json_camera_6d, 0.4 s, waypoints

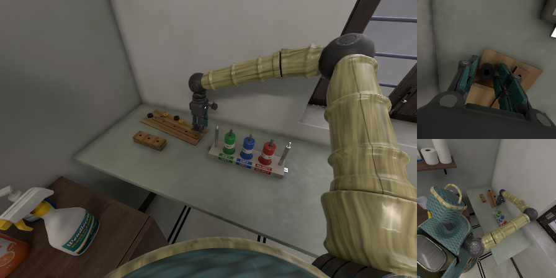R -41 -70 855, 0 72 69, -44 62 -65, 43. Base. Head -13 44. Camera 1465, 0 -72 -69
{"arm": {"position": [-0.041, -0.070, 0.855], "rotation": [0.896, 0.304, -0.324, -0.444, 0.620, -0.647], "gripper": 0.043}, "base": [0.000, 0.000, 0.000], "head": [-0.234, 0.760]}

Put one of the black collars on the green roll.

{"arm": {"position": [-0.041, -0.070, 0.855], "rotation": [0.896, 0.304, -0.323, -0.444, 0.620, -0.646], "gripper": 0.025}, "base": [0.000, 0.000, 0.000], "head": [-0.234, 0.760]}
